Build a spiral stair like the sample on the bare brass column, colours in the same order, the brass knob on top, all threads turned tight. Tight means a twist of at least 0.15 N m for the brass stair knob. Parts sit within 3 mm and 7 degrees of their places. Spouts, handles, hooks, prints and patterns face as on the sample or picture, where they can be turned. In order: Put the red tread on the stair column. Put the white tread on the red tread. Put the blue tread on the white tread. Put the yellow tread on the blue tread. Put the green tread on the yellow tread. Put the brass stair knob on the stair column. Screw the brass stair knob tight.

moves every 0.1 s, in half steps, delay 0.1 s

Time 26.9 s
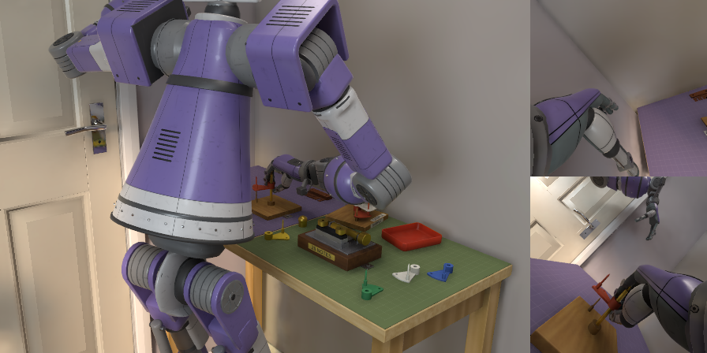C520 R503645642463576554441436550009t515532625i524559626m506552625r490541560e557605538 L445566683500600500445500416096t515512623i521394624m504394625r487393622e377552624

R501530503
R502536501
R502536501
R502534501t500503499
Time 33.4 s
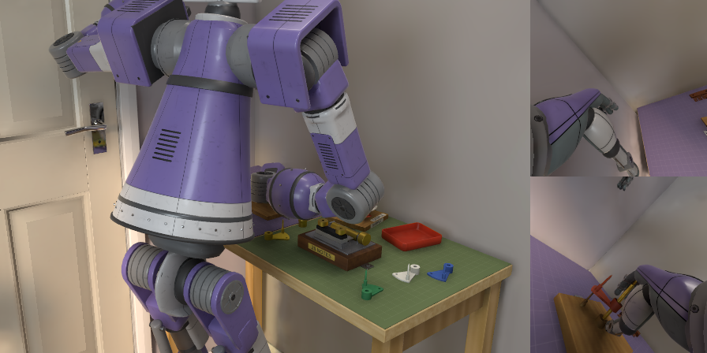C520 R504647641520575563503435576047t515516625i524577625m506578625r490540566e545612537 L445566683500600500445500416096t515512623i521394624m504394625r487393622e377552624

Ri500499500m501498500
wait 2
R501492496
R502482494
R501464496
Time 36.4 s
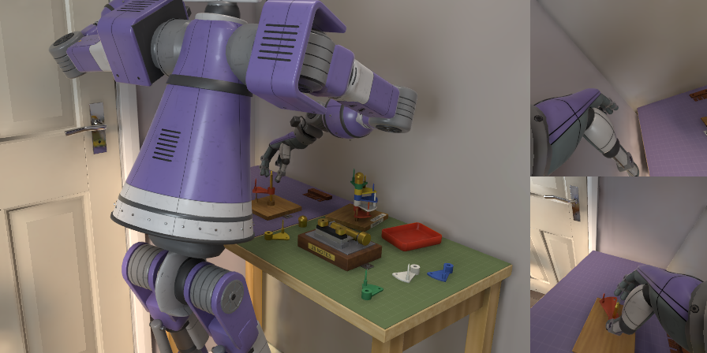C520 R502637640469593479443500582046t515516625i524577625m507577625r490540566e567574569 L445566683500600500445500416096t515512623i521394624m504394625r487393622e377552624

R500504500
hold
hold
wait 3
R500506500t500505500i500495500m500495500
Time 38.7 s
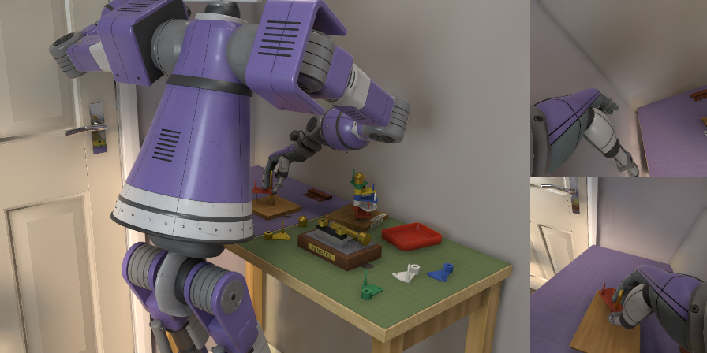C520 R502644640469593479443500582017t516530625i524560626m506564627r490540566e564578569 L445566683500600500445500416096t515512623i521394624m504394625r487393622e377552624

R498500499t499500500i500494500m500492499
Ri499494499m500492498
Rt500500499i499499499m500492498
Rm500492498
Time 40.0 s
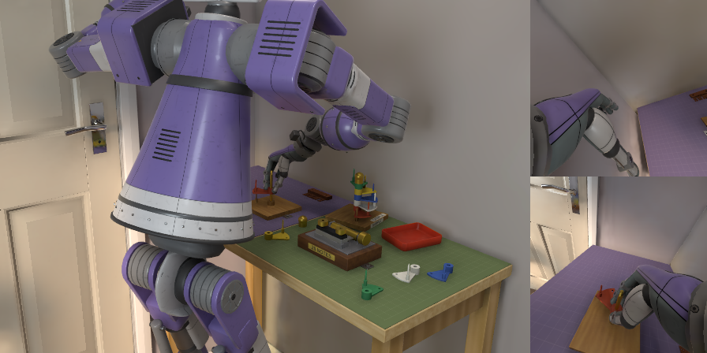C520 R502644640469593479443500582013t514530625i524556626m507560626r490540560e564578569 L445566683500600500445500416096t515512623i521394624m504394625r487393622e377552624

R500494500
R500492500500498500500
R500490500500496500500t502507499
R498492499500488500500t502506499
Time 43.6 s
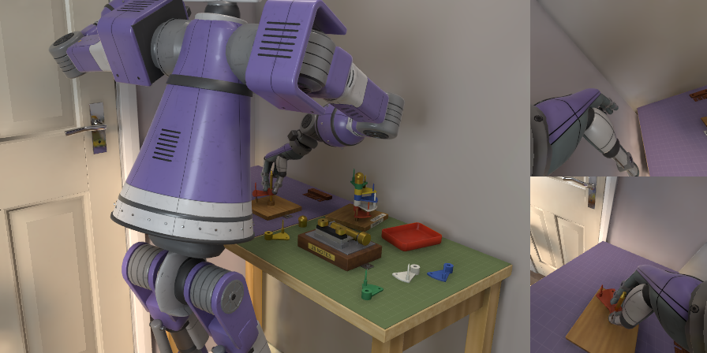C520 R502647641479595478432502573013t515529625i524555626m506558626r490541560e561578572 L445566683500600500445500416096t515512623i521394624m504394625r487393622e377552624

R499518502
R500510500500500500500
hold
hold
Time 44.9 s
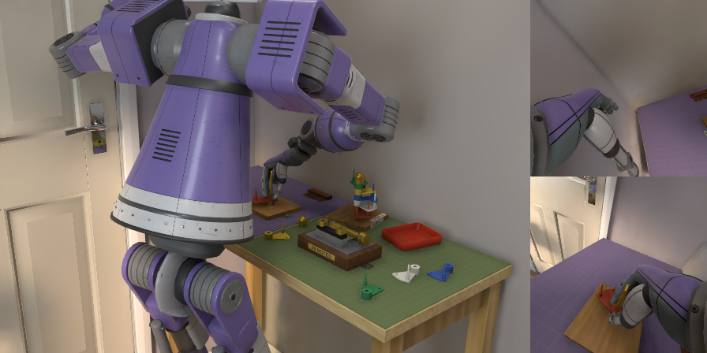C520 R502649641479595478432502573016t514527625i524557626m506559626r490541560e560579572 L445566683500600500445500416096t515512623i521394624m504394625r487393622e377552624

Rt500497500i500503500m500503500
Rt500494499i500512499m500509499r500499502
Rt501492499i500514499m500511499r500499504
Rt501496499r500499504
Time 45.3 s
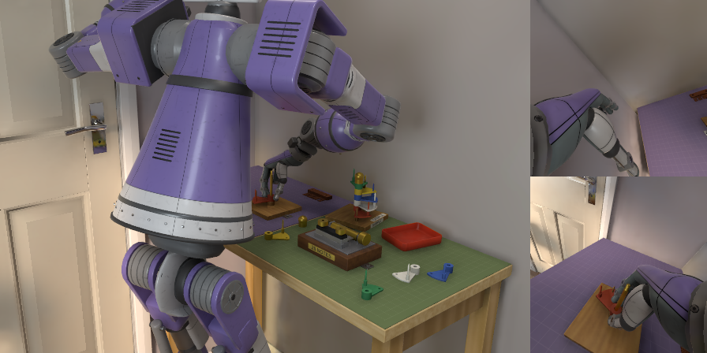C520 R502649641479595478432502573034t515520624i523569625m506569625r490540563e560579572 L445566683500600500445500416096t515512623i521394624m504394625r487393622e377552624

Rt501500500i500505500r500500503
Rt500502500r500500502
Rt500502500
Rr500500501
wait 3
R500492500
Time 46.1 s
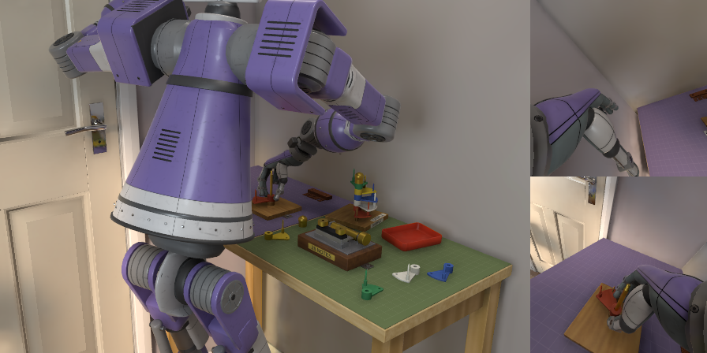C520 R502649641479595478432502573035t515522624i523572625m506572625r490540566e560579572 L445566683500600500445500416096t515512623i521394624m504394625r487393622e377552624

R500480500501500503500
R500456500503500503500
R500428500
R506408494
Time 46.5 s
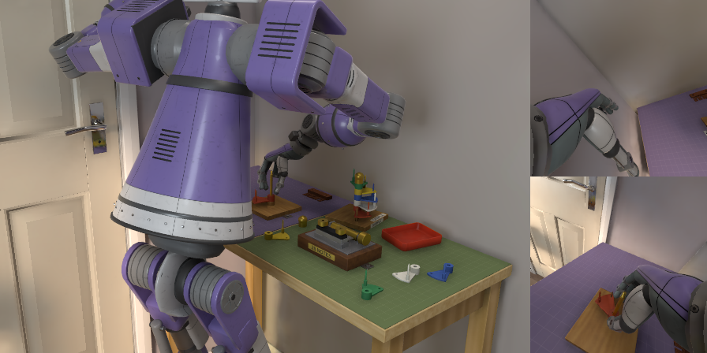C520 R502640641478595480432500573035t515522624i523572625m506572625r490540566e564575572 L445566683500600500445500416096t515512623i521394624m504394625r487393622e377552624

R518402481500498500500e547442487
R535424457501496498500
R557462429503494497500
R572492411504492495500
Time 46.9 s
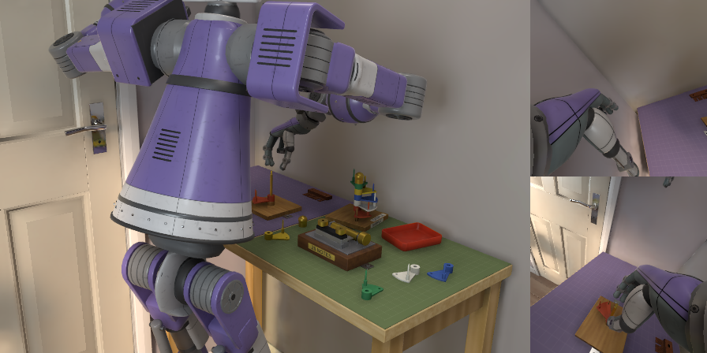C520 R511624629481596482430500571035t515522624i523572625m506572625r490540566e576565564 L445566683500600500445500416096t515512623i521394624m504394625r487393622e377552624

R576500406504492495500e561486407
R576502406504492495500e555482401
R575502408504492495500e543484398
R578502407504490495500e536484394
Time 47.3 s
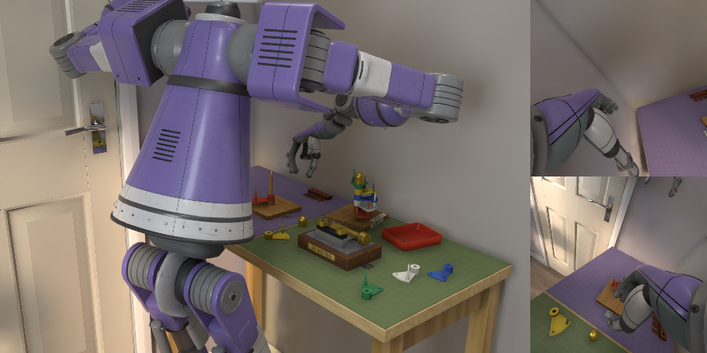C520 R528624609486598485426500567035t515522624i523572625m506572625r490540566e588562542 L445566683500600500445500416096t515512623i521394624m504394625r487393622e377552624

R575502408504490495500e527482395
R576502406503492497500e520480392
R575500408503492497500e509476393
R575502408504492495500e501474396
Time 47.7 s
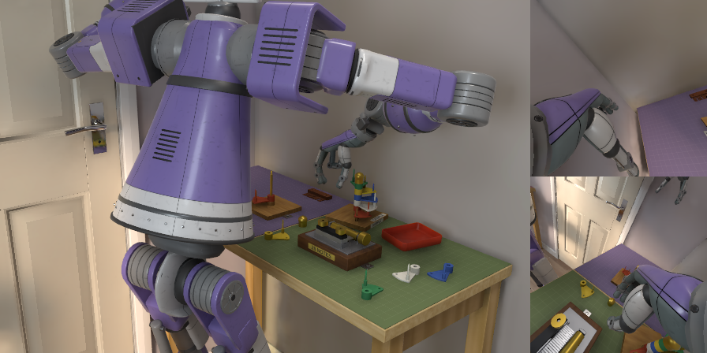C520 R543624591489599487422499563035t515522624i523572625m506572625r490540566e592557518 L445566683500600500445500416096t515512623i521394624m504394625r487393622e377552624

R575500410504492495500
R575502410504492495500
R577500411506492496500
R575502410506492496500
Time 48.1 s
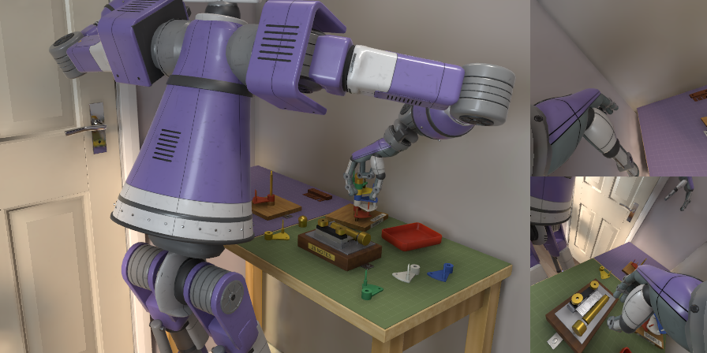C520 R560624571493599492419499558035t515522624i523572625m506572625r490540566e590550496 L445566683500600500445500416096t515512623i521394624m504394625r487393622e377552625

R575502410504492495500
R573514409504492495500
R568536416506492496500
R556560433506490496500
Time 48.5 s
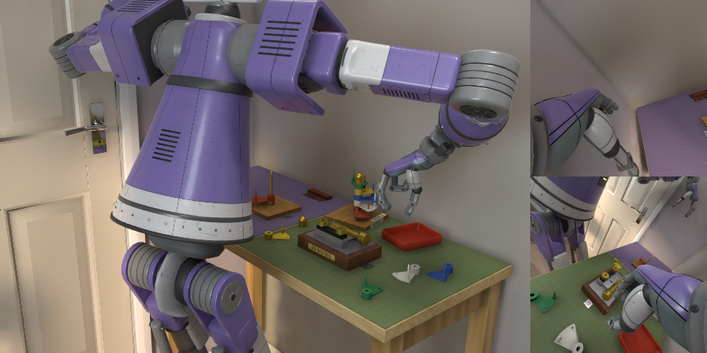C520 R577630550497600496415500553035t515522624i523572625m506572625r490540566e584544482 L445566683500600500445500416096t515512623i521394624m504394625r487393622e377552624

R537578456506490496500
R519574477506492496500
R507554492
R501528498
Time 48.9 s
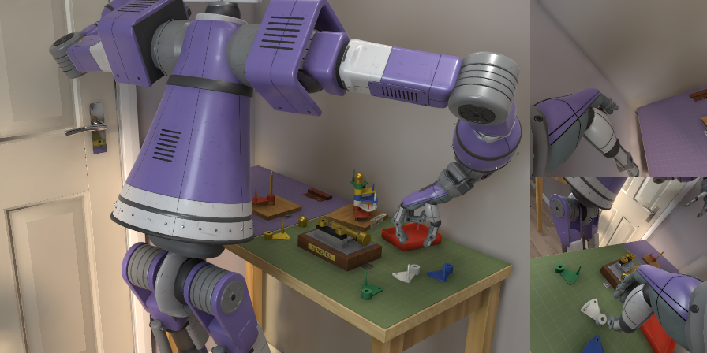C520 R581643546499600500413499549035t515522624i523572625m506572625r490540566e585548485 L445566683500600500445500416096t515512623i521394624m504394625r487393622e377552625

R500510500501500498500
hold
hold
hold
hold
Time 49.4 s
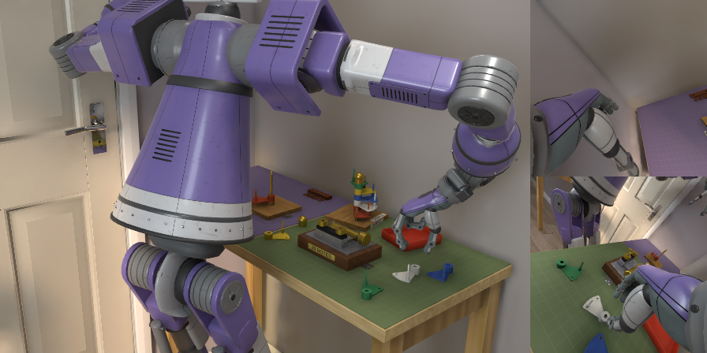C520 R581644546500600500413500549035t515522624i523572625m506572625r490540566e585548485 L445566683500600500445500416096t515512623i521394624m504394625r487393622e377552624

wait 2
R500512500
R503524499
R503538499
R503548499
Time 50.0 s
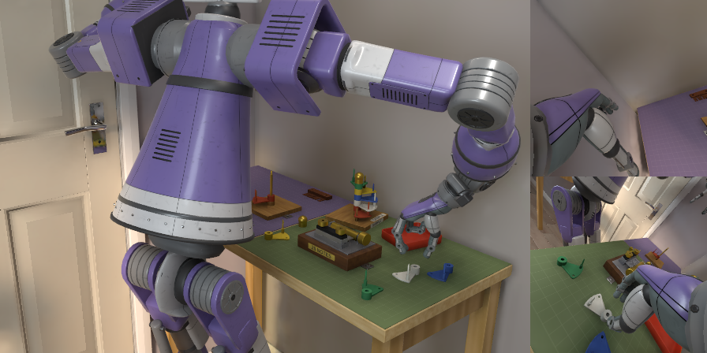C520 R581650546500600500413500549035t515522624i523572625m506572625r490540566e586551487 L445566683500600500445500416096t515512623i521394624m504394625r487393622e377552624

R500542500
R500530500
R498514499
R500504500e504496508
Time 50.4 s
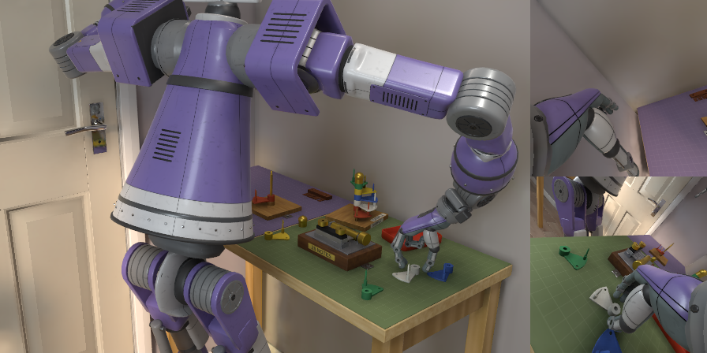C520 R581656545500600500413500549035t515522624i523572625m506572625r490540566e587554490 L445566683500600500445500416096t515512623i521394624m504394625r487393622e377552625

hold
hold
hold
Rt500502500i500497500m501497500
Rt500505500i500495500m501495500
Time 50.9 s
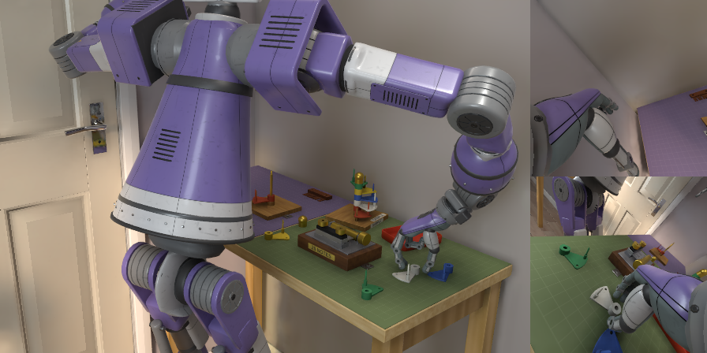C520 R581656546500600500413500549035t515522624i523572625m506572625r490540566e587554491 L445566683500600500445500416096t515512623i521394624m504394625r487393622e377552624

Ri500495500m500495500
Rt500504500i500495500m500495500
Rt500504500i500495500m500495500
Ri500495500m500495500
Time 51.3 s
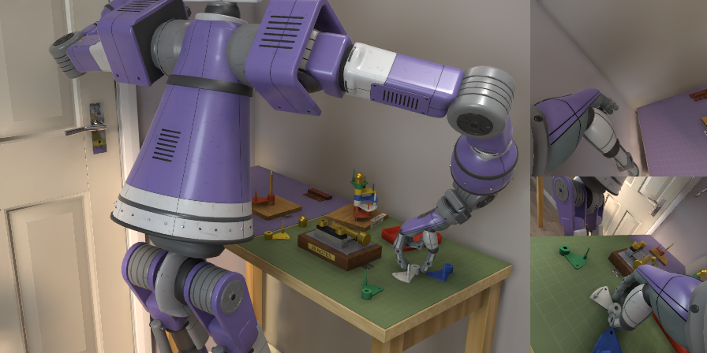C520 R581656546500600500413500549023t515527624i523565626m506565625r490540566e587554491 L445566683500600500445500416096t515512623i521394624m504394625r487393622e377552624

Rt500504500i500495500m500495500
Rt500504500i500495500m500495500
Rt499504500i500494500m500495500
Rt500501500i500499500m500499500
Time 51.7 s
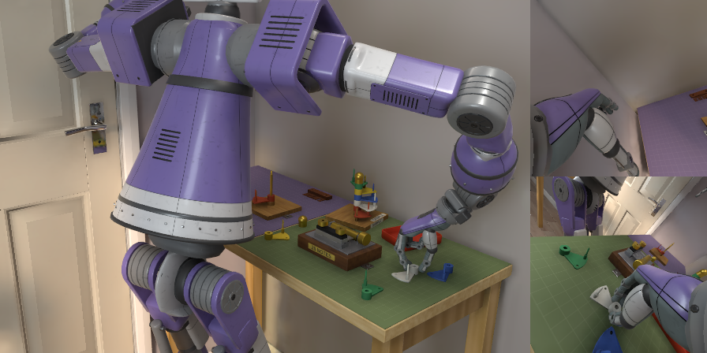C520 R581656546500600500413500549015t515530625i524560626m507560626r490540566e587554491 L445566683500600500445500416096t515512623i521394624m504394625r487393622e377552624

Rt500505499i500498499m500499499r500500499
Rr500500497
R500500500t501507498i500496499m500496499
R500490500i499496499r500500497
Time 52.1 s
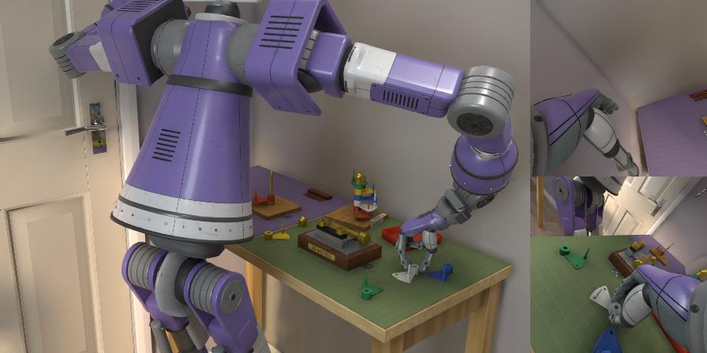C520 R581656546500600500413500549015t515530625i524560626m507560625r490540564e587554491 L445566683500600500445500416096t515512623i521394624m504394625r487393622e377552624

R499476502
R496454505
R488436515r500501498
R467436539
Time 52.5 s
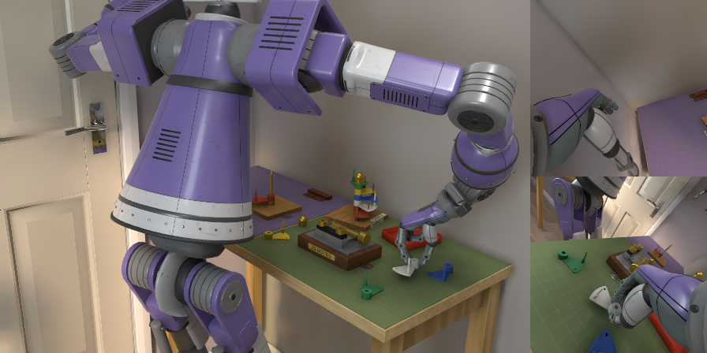C520 R580646547500600500413500549014t515530624i524559626m507559626r490540562e586549487 L445566683500600500445500416096t515512623i521394624m504394625r487393622e377552624

R445446563
R434450578
R432454582
R432454582
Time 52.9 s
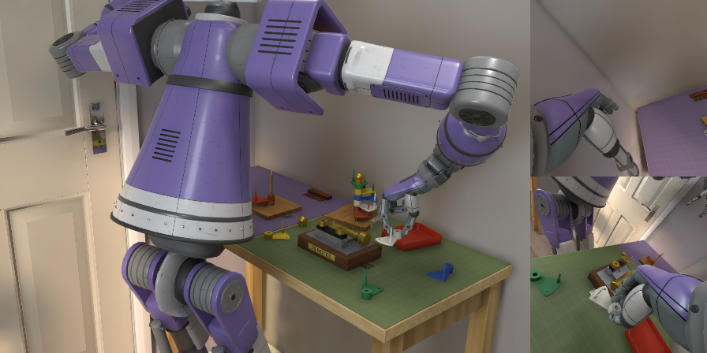C520 R569636561500600500413500549014t515530624i524559626m507559626r490541560e588550491 L445566683500600500445500416096t515512623i521394624m504394625r487393622e377552624

R432456582
R430460583e518514568
R430468583
R427474586
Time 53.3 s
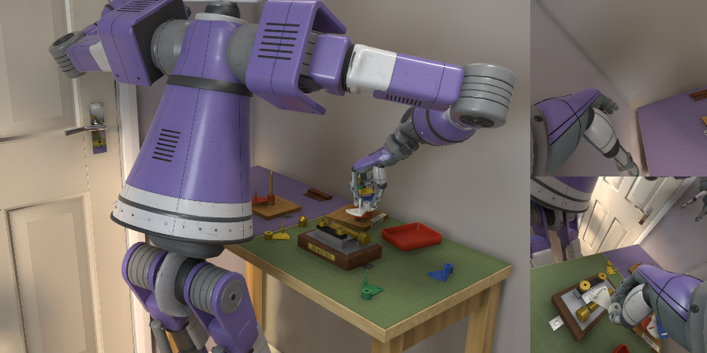C520 R552626581500600500413500549014t515530624i524559626m507559626r490541560e592553506 L445566683500600500445500416096t515512623i521394624m504394625r487393622e377552624

R427484584
R426490588e500520606
R427496586e492516610
R426500588502498501500
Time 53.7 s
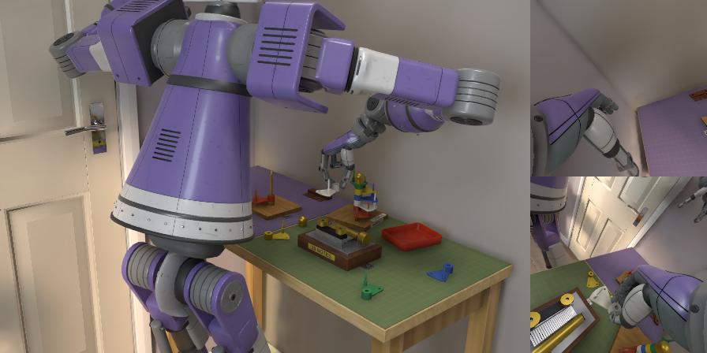C520 R538624598500600499413500549014t515530624i524559626m507559626r490541560e592558528 L445566683500600500445500416096t515512623i521394624m504394625r487393622e377552624

R426502588
R426502588
R424502587
R426500588e448508603
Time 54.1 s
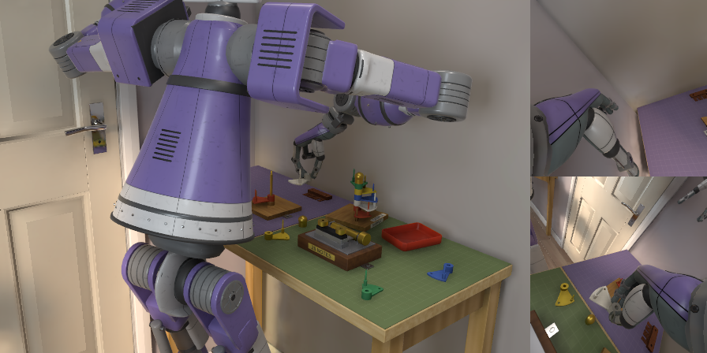C520 R519624620500600500412500548014t515530624i524559626m507559626r490541560e584562552 L445566683500600500445500416096t515512623i521394624m504394625r487393622e377552625

R429500585e443502594
R437502575
R448502562
R465502543
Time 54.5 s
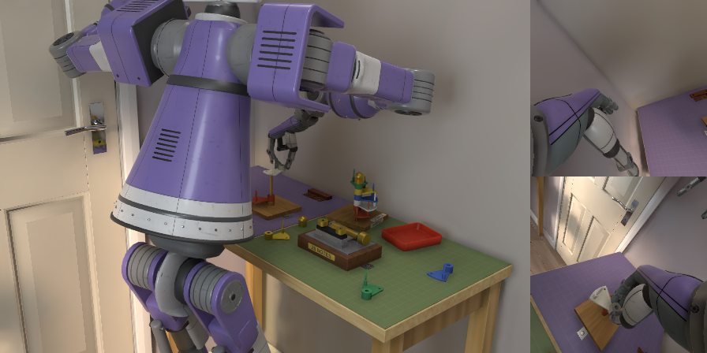C520 R506624635500600499412500548014t515530624i524559626m507559626r490541560e572564570 L445566683500600500445500416096t515512623i521394624m504394625r487393622e377552624

R480500525
R492500510
hold
hold
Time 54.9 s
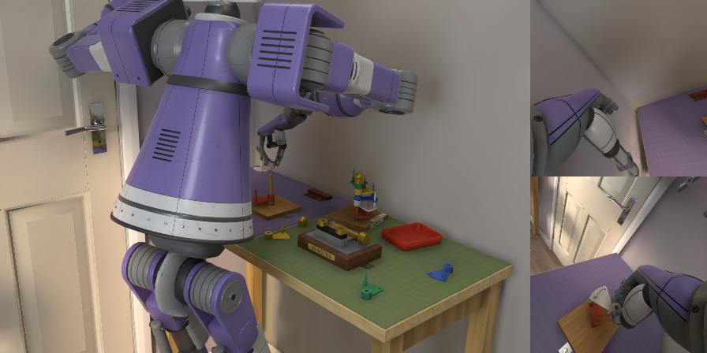C520 R502624640500600500412500548014t515530624i524559626m507559626r490541560e569564573 L445566683500600500445500416096t515512623i521394624m504394625r487393622e377552624

hold
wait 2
Rt501506499m499496498
hold
hold
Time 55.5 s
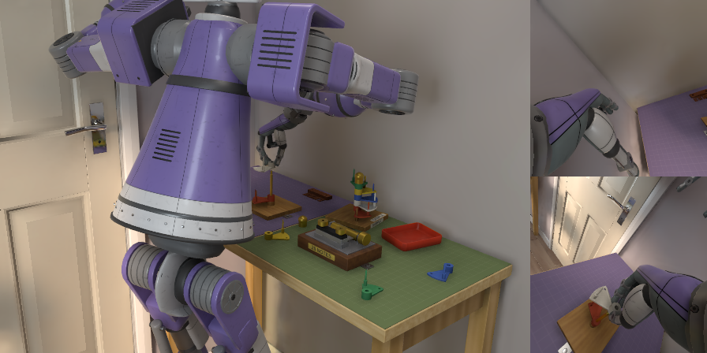C520 R502624640500600500412500548014t516530625i524559626m506559625r490541560e569564573 L445566683500600500445500416096t515512623i521394624m504394625r487393622e377552624

R499504502500502500500
R499508502502504501500
R499512502504504501500
R500516500504504501500
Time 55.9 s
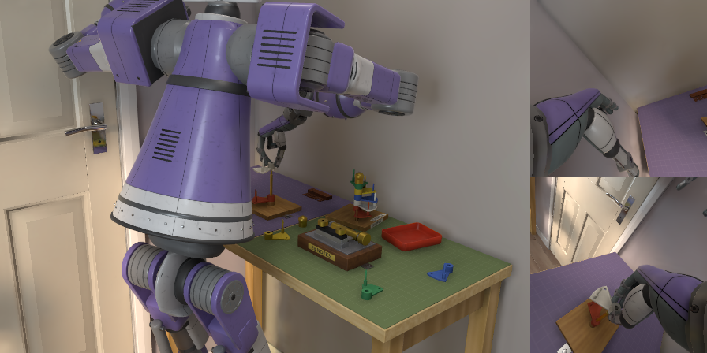C520 R502626640499600502413498550014t516530625i524559626m506559625r490541560e569565572 L445566683500600500445500416096t515512623i521394624m504394625r487393622e377552624

R498518499
R498518499
R500516500
R500512500
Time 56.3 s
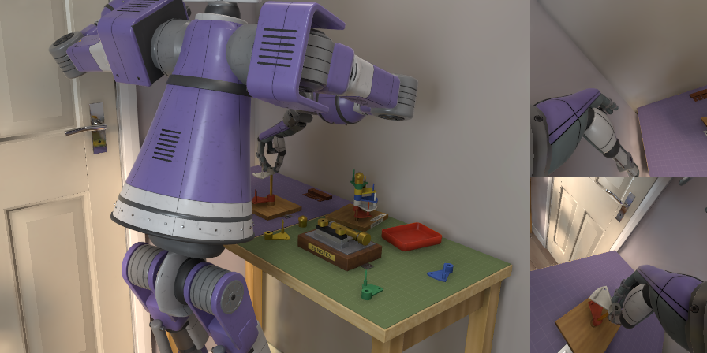C520 R502630640499600502414498551014t516530625i524559626m506559625r490541560e568567572 L445566683500600500445500416096t515512623i521394624m504394625r487393622e377552624

hold
hold
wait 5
R500500500500498500500
R500496500
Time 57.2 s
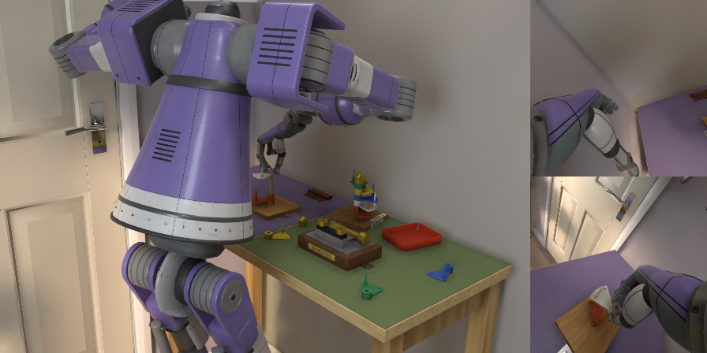C520 R502630640499600503414498550014t516530625i524559626m506559625r490541560e568567572 L445566683500600500445500416096t515512623i521394624m504394625r487393622e377552624

R500492500500498500500
R500490500500496500500
hold
hold
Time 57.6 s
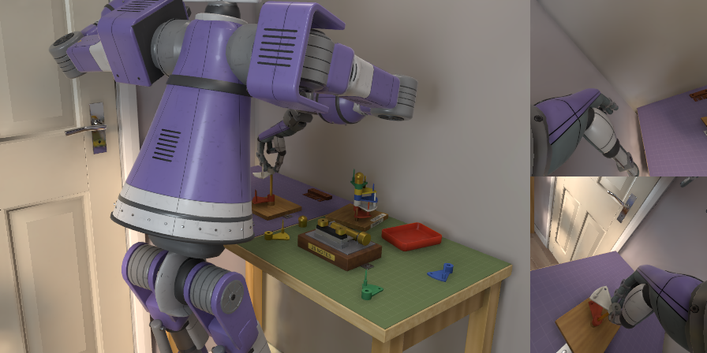C520 R502628640499600503413498549014t516530625i524559626m506559625r490541560e568567572 L445566683500600500445500416096t515512623i521394624m504394625r487393622e377552624

hold
hold
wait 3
R499500502496500499500t499507498i500498499m500498499
R499502502494500498500
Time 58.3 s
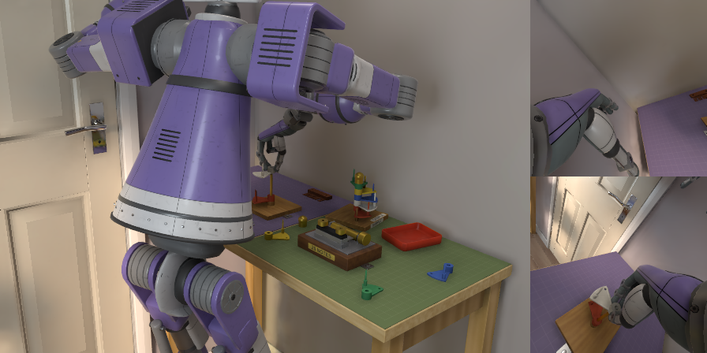C520 R502628640499600501413499549014t516530625i524559626m506559625r490541560e568567572 L445566683500600500445500416096t515512623i521394624m504394625r487393622e377552624

R499508502
R499514502498500499500
hold
R498504499
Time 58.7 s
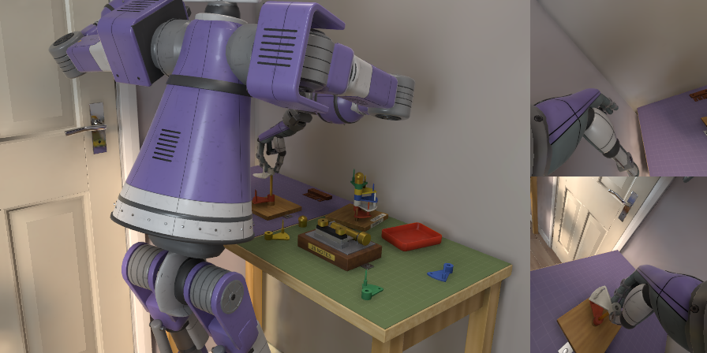C520 R502630640500600499413500549014t515530624i524559625m506559625r490541560e567567573 L445566683500600500445500416096t515512623i521394624m504394625r487393622e377552624

hold
R500504500
hold
hold
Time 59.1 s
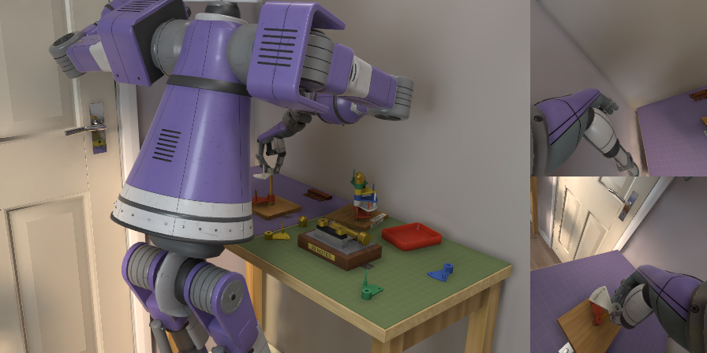C520 R502630640500600500413500549014t515530624i524558625m506559625r490541560e567567573 L445566683500600500445500416096t515512623i521394624m504394625r487393622e377552624

Rt502507499m500497499
hold
hold
R500500500502504501500
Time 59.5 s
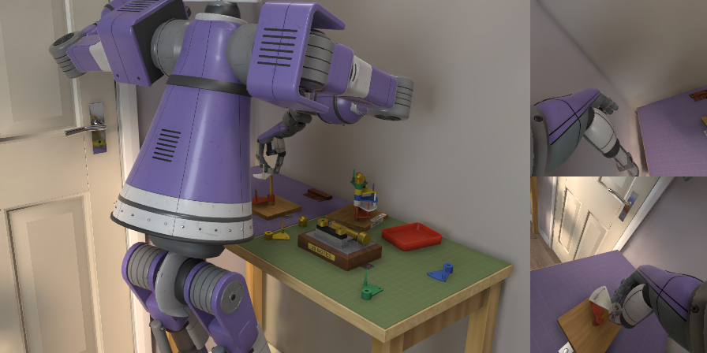C520 R502630640500600500413500549014t515530625i524558625m506559625r490541560e567567573 L445566683500600500445500416096t515512623i521394624m504394625r487393622e377552624

R501496498504508501500e510490495
R501492498506510500500
R498490499506510500500
hold
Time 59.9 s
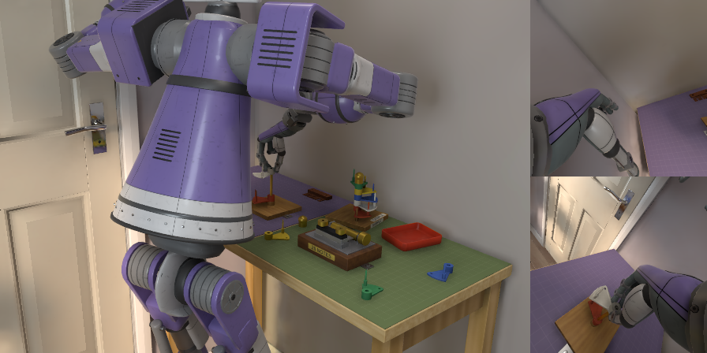C520 R502629640500600503416498554014t516530625i524559625m506559625r490541560e569565572 L445566683500600500445500416096t515512623i521394624m504394625r487393622e377552624

R500498500
hold
hold
hold
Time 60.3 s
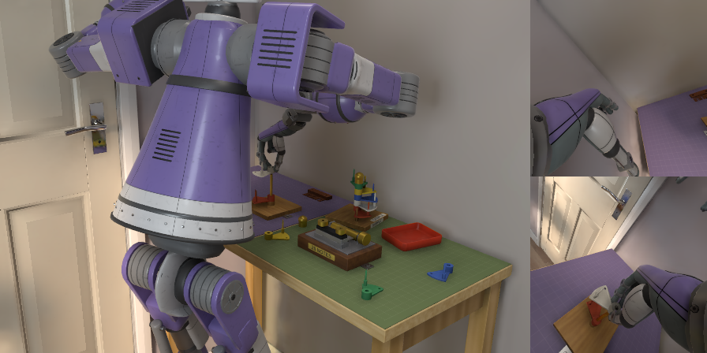C520 R502628640500600504416498555014t516530625i524559625m506559625r490541560e569565572 L445566683500600500445500416096t515512623i521394624m504394625r487393622e377552624

hold
hold
R500500500500496500500
R498500499501494498500
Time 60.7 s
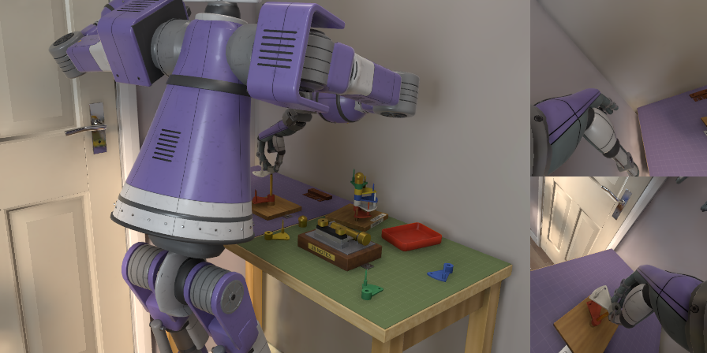C520 R502628640500600504416498554014t516530625i524559625m506559625r490541560e569565572 L445566683500600500445500416096t515512623i521394624m504394625r487393622e377552624

R498504499503494497500
R500506500503494497500
R502506501
R501504503
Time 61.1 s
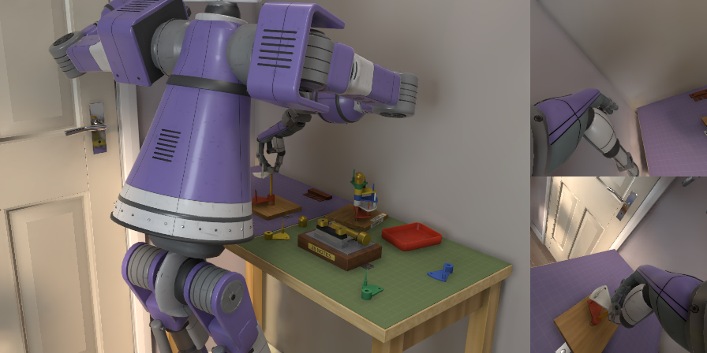C520 R502629640502600505414499551014t516530625i524559625m506559625r490541560e569566572 L445566683500600500445500416096t515512623i521394624m504394625r487393622e377552624

hold
R497502501
Rt499507498
R498502499
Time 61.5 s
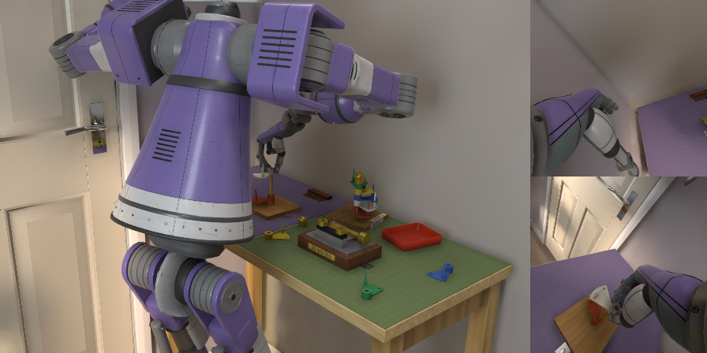C520 R502630640502600505414499551014t516530625i524559625m506559625r490541560e569566572 L445566683500600500445500416096t515512623i521394624m504394625r487393622e377552624

R498502499
hold
R500502500
R502502501
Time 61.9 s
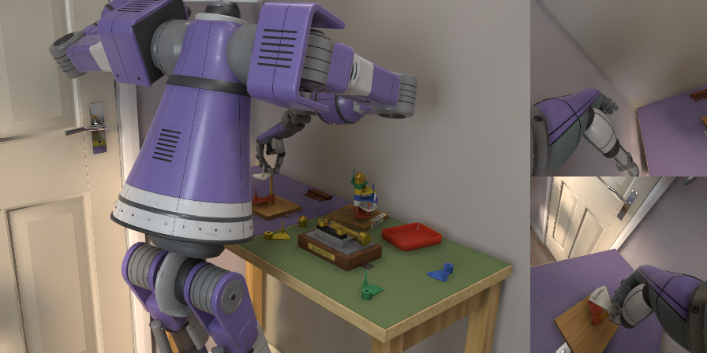C520 R502630640502600505414499551014t515530625i524559625m506559625r490541560e569566572 L445566683500600500445500416096t515512623i521394624m504394625r487393622e377552624

hold
R501502503
hold
R500504500
hold
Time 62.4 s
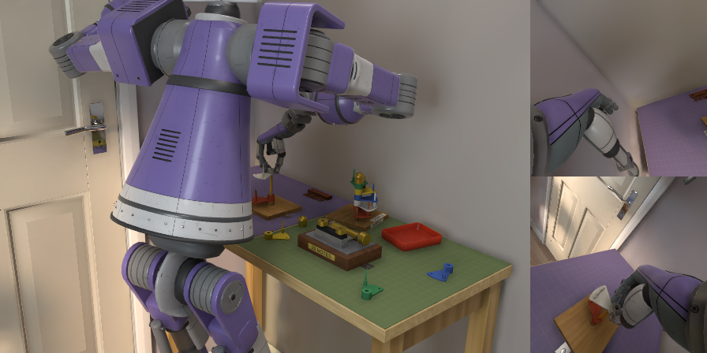C520 R502630640501600505414499551014t515530625i524559626m506559625r490541560e569566572 L445566683500600500445500416096t515512623i521394624m504394625r487393622e377552624

hold
hold
hold
Rt501507499i499497500
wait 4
R500500500500502500500
R500496500502506501500
R500492500502508501500
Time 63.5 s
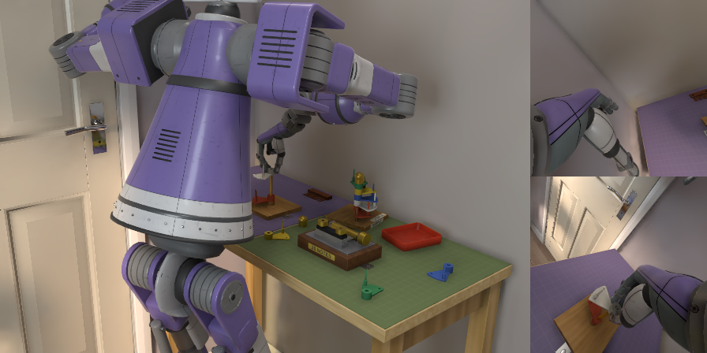C520 R502630640501600506415498552014t515530625i524559626m506559625r490541560e569566572 L445566683500600500445500416096t515512623i521394624m504394625r487393622e377552624

R498490499502506501500
R498492499502504501500
hold
hold
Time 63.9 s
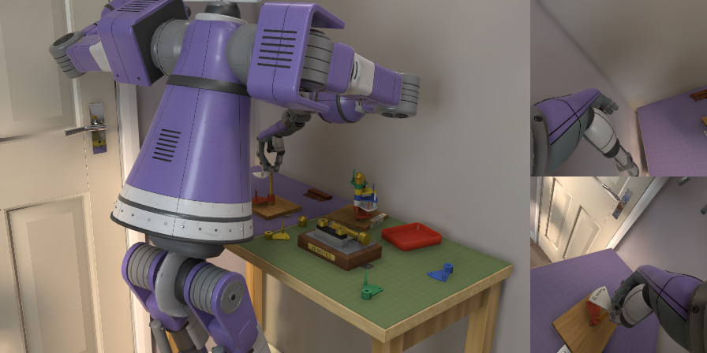C520 R502628640501600507417497555014t515530625i524559626m506559625r490541560e570565571 L445566683500600500445500416096t515512623i521394624m504394625r487393622e377552624

hold
hold
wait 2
R499500502497498503500
R499502502494498504500
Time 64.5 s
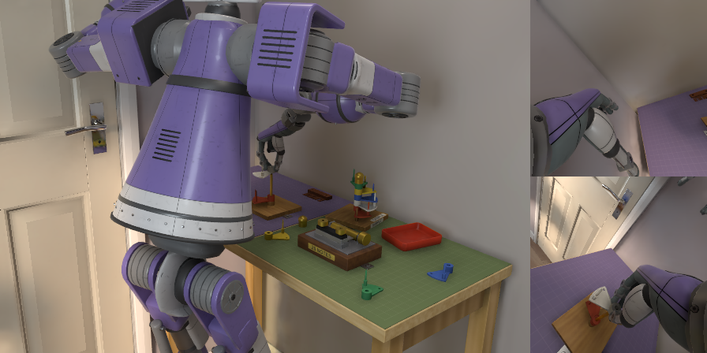C520 R502628640500600506416497555014t515530625i524559626m506559625r490541560e570566571 L445566683500600500445500416096t515512623i521394624m504394625r487393622e377552624

R499504502494498504500
R501506503
R502506501
R502504501
